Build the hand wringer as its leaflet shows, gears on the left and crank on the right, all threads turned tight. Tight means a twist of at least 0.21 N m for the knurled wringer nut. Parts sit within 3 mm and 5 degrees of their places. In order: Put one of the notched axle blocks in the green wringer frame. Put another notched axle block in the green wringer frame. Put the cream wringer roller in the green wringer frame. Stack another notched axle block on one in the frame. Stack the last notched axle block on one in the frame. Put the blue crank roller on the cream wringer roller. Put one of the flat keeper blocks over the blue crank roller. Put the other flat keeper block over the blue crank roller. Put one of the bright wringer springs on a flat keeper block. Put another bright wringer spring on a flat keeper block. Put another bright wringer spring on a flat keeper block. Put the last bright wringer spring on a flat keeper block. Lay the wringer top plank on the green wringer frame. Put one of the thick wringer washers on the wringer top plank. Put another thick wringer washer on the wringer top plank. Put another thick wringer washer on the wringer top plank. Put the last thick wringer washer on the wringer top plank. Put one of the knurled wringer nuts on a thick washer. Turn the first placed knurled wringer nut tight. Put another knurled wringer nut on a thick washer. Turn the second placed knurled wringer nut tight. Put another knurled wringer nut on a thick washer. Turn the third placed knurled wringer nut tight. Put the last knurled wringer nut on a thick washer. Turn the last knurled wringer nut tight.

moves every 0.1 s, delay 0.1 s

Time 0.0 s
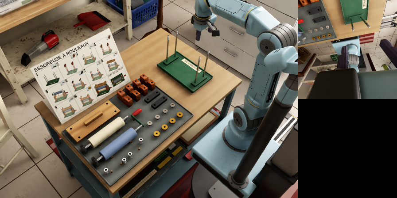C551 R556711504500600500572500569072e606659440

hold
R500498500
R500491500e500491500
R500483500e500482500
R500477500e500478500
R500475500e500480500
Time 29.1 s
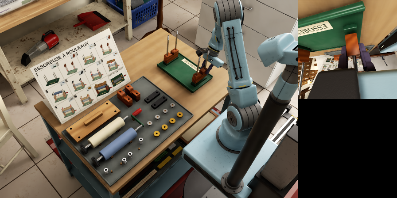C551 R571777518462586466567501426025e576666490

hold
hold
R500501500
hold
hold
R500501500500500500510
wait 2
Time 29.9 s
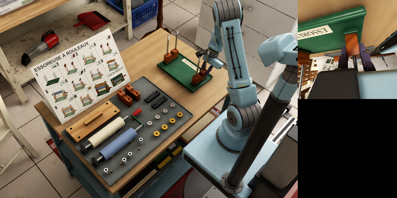C551 R571779519462586466567500426027e575668491

hold
hold
R499499501
R498492502
R499480501
R500467500
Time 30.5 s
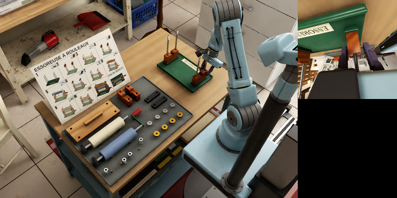C551 R570776519462586466567500426036e575667491

R500456500
R500450500
R500448500
R497449498
R494448496
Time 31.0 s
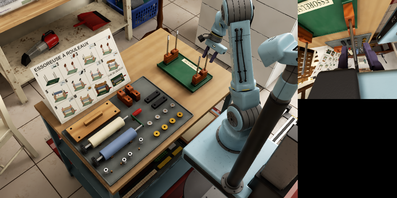C551 R570751519462586467567500426036e579655476

R488456491500499499500
R479466486
R470480480501500499500
R463494475502500499500
R459503471502500498500
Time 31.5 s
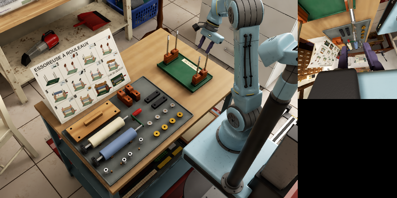C551 R559733512464588468567500426036e581646460

R459510471501500498500
R458513471502500498521
R459514472502499498500
R459514471502499498500
R459514471502500498500
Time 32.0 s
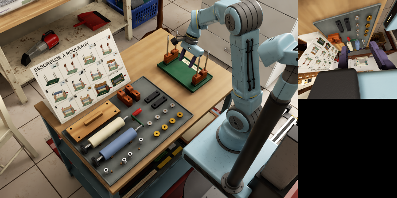C551 R536739496468590471568500427055e577644450

R460513471502500498500
R459514471
R458514471502500498500
R459514471502500498500
R458514471502500498500
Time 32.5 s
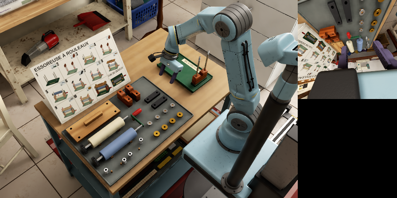C551 R514747480472592474568500427057e568645446

R459514472502500498500
R459514471502499498500
R460513471502499499500
R458514471502500499500
R458514471502500498500
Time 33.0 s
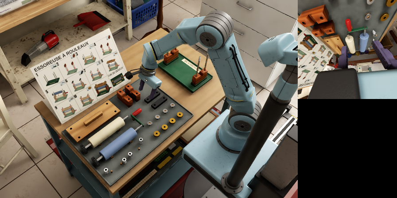C551 R491754464475594477569500427057e554650441

R460513472502500498500
R460513472502500498500
R459514471
R458514471501499499500
R459514472502499498500
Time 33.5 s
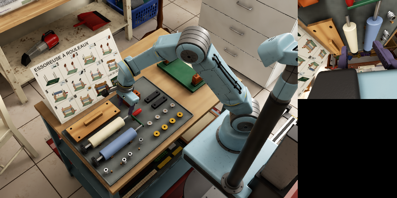C551 R468762448479596480569500427057e537659433

R461513473502500498500
R466511476502500499500
R476508484501500499500
R485505490
R492503494
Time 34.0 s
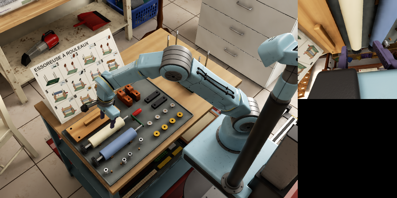C551 R450768436483597483569500428057e523670424

R497501498
hold
hold
hold
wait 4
R500510500
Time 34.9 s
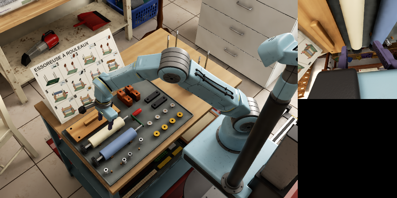C551 R449769435482597483569500428057e522672423

R500520500
R500526500
R500527501
R500525501501500500500
R500523500
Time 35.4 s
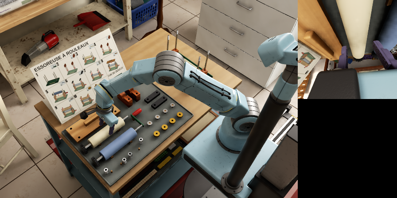C551 R449780435482597483569500428057e518677424

R501518498
R501514499
R501508499
R501505499
hold
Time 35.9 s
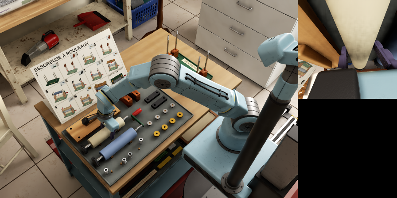C551 R449788435483597484569500428057e514681425

hold
R500500500500500500460
R500500500500500500460
R500500500500500500460
R500500500500500500460
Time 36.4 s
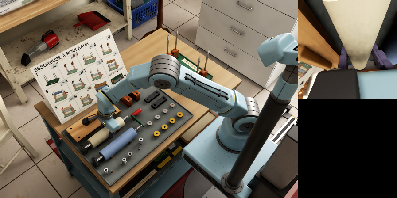C551 R449788435483597484569500428047e514682425

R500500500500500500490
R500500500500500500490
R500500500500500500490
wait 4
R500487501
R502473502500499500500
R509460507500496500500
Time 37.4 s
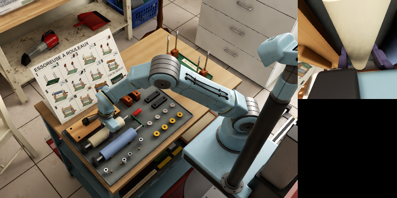C551 R449787435483597484569500428047e515681424

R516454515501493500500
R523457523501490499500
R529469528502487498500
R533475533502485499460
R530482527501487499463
